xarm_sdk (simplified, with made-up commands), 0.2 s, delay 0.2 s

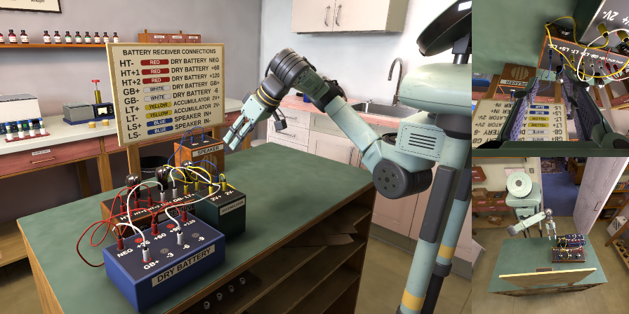R 577 288 231, 58 12 -80, -20 98 0, 40. Base. Camera -23 864 482, 68 -65 -35, -69 -73 1
arm.set_servo_cartesian([576.6, 287.5, 231.0, 179.9, 36.7, -168.3])
arm.set_gripper_position(281)
base.move(0.0, 0.0, 0.0)

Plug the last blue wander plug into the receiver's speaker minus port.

arm.set_servo_cartesian([568.8, 286.1, 223.8, 180.2, 38.5, -168.0])
base.move(0.0, 0.1, 0.0)
